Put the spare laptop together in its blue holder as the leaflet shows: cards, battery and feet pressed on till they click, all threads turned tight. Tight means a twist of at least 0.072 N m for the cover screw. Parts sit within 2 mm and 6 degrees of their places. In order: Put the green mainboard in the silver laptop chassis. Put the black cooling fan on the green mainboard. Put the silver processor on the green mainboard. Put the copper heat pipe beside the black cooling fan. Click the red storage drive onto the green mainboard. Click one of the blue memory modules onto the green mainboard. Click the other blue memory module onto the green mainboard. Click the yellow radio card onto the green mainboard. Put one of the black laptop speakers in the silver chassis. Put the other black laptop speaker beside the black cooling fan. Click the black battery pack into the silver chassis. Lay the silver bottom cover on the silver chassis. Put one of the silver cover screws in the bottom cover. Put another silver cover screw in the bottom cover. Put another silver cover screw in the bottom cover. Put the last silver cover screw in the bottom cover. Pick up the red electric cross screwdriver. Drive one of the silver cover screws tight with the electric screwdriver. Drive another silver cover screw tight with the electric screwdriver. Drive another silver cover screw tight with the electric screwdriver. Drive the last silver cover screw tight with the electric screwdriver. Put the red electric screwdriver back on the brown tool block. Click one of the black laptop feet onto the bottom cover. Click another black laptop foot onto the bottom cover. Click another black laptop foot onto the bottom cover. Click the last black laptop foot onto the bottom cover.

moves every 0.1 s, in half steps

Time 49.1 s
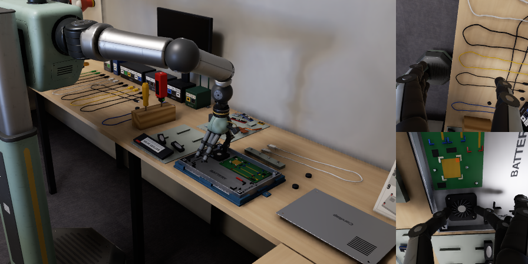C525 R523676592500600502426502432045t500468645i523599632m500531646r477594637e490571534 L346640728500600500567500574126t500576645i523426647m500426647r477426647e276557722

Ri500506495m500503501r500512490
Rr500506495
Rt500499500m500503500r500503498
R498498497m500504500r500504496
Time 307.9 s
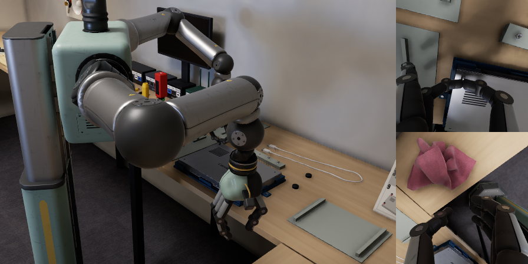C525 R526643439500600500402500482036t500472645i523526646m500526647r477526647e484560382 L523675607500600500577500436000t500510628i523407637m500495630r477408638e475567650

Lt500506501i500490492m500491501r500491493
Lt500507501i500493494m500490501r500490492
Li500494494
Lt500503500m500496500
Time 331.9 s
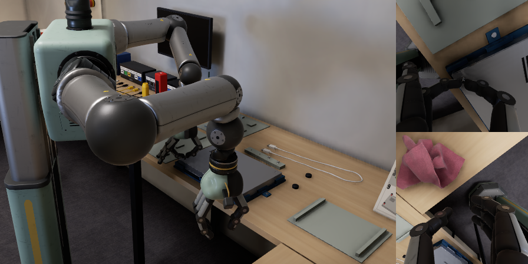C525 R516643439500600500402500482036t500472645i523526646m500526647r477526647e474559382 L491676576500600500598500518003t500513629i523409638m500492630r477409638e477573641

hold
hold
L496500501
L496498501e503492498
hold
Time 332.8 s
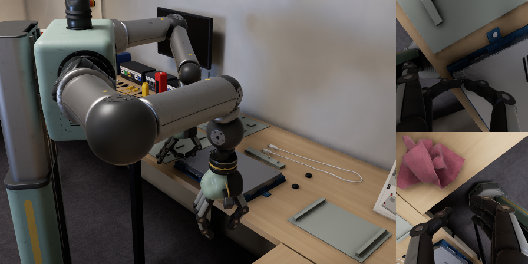C525 R516643439500600500402500482036t500472645i523526646m500526647r477526647e474559382 L490676576500600500598500518003t500513629i523409638m500493631r477409638e478572641

L497504502
hold
L498504504
L500506503
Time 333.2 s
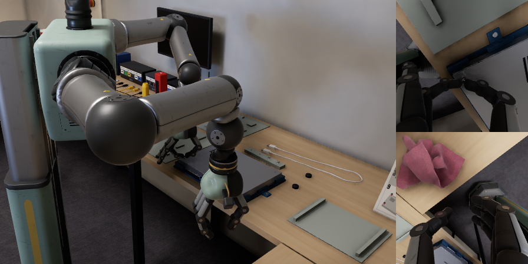C525 R516643439500600500402500482036t500472645i523526646m500526647r477526647e474559382 L490676576500600500598500518003t500513629i523409638m500492630r477409638e478572641

L498508501
hold
L497510502
hold
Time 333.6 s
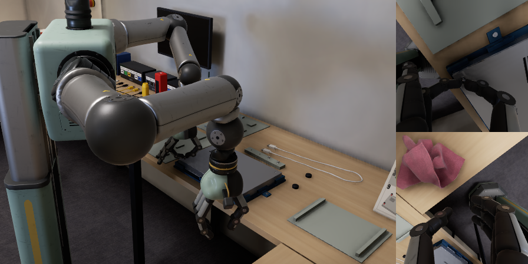C525 R515644439500600500402500482036t500472645i523526646m500526647r477526647e474559382 L490676576500600500598500518003t500513628i523409638m500492630r477409638e478572641

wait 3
L497506502
L497504502
L497502502
hold
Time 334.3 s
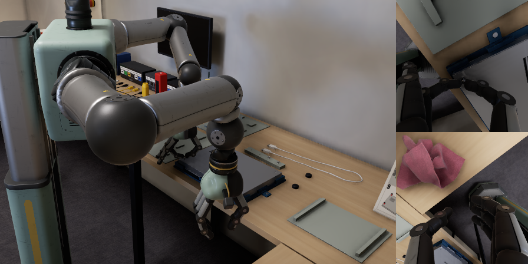C525 R516644439500600500402500482036t500472645i523526646m500526647r477526647e474559382 L490676576500600500598500518003t500513628i523409638m500492630r477409638e478572641

L498500501
L498498501
hold
hold
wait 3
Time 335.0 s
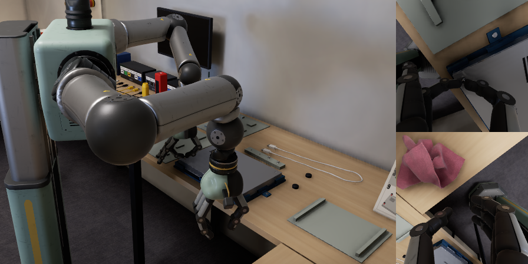C525 R516643439500600500402500482036t500472645i523526646m500526647r477526647e474559382 L490676576500600500598500518003t500513629i523409638m500493630r477409638e478572641

hold
L497498500
L499498498
L499498498
hold
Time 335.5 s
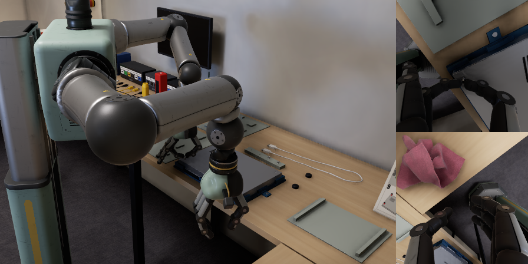C525 R516643439500600500402500482036t500472645i523526646m500526647r477526647e474559382 L490676576500600500598500518003t500513629i523409638m500493631r477409638e478572641

L498500501
L498502501
L498504501
hold
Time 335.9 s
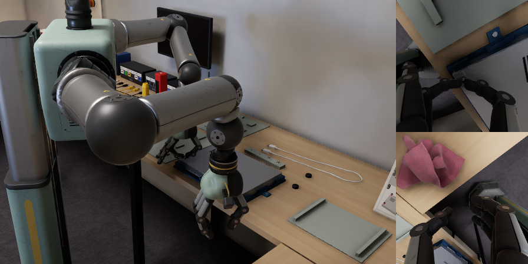C525 R516643439500600500402500482036t500472645i523526646m500526647r477526647e474559382 L490676576500600500598500518003t500513629i523409638m500493630r477409638e478572641

L500504503
L500506503
hold
L497508502
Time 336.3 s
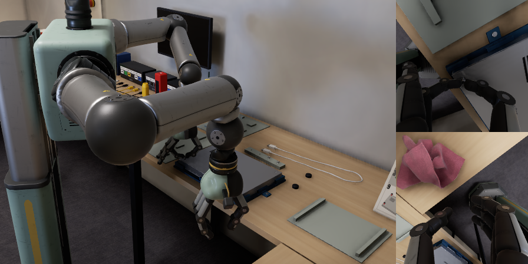C525 R516643439500600500402500482036t500472645i523526646m500526647r477526647e474559382 L491676576500600500598500518003t500513628i523409638m500492630r477409638e478572641

L497510502
hold
hold
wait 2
L498506501
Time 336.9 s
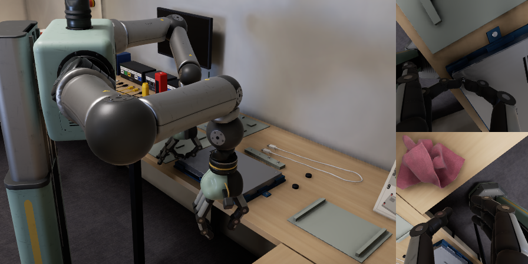C525 R516644439500600500402500482036t500472645i523526646m500526647r477526647e474559382 L491676576500600500598500518003t500513628i523409638m500492630r477409638e478572641

L497504500
L497502502
L497500502
hold
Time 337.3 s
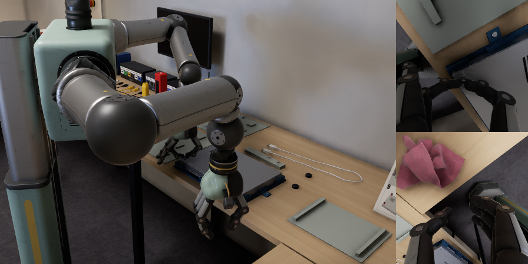C525 R516644439500600500402500482036t500472645i523526646m500526647r477526647e474559382 L490676576500600500598500518003t500513628i523409638m500492630r477409638e478572641

L498500501
L498500501
hold
hold
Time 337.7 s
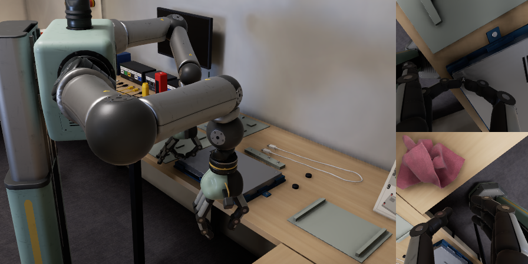C525 R516643439500600500402500482036t500472645i523526646m500526647r477526647e474559382 L491676576500600500598500518003t500513629i523409638m500492630r477409638e478572641

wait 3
L498502501
L497502502
hold
L497502502
L496502505
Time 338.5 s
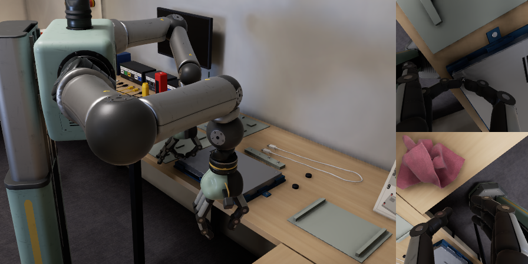C525 R516643439500600500402500482036t500472645i523526646m500526647r477526647e474559382 L490676576500600500598500518003t500513629i523409638m500492630r477409638e478572641

hold
hold
hold
hold
